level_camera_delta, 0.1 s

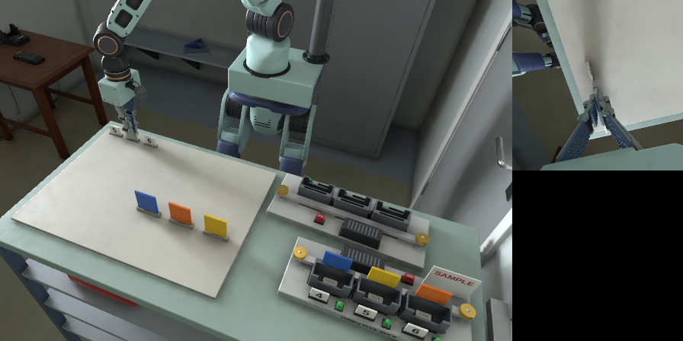R -333 693 860, 0 100 0, -36 0 -93, 3. Base. Camera 1616, 3 70 72, 100 -5 0

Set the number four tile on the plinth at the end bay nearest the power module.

R501482499500500500498 B500500500
